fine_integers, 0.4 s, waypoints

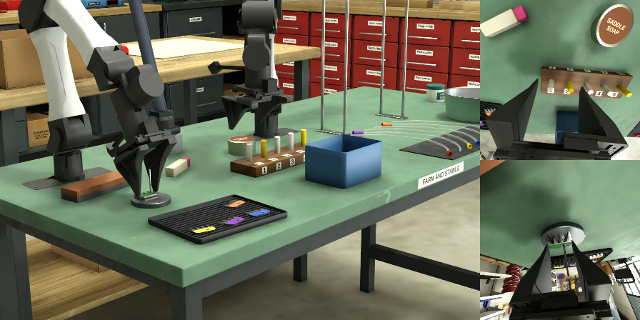R 326 -277 29, 50 3 -86, -4 100 1, 41. L 267 39 108, -4 1 -100, 2 100 1, 75. Camera 1604 -1136 490, -73 63 -26, 66 75 -1
32612,-27712,2888,-520,26120,240,4087,26699,3948,10807,-305,-30968,-112,7500

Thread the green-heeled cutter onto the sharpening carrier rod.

32715,-27748,2575,-661,26136,215,5381,26694,3943,10804,-311,-30966,-114,7500
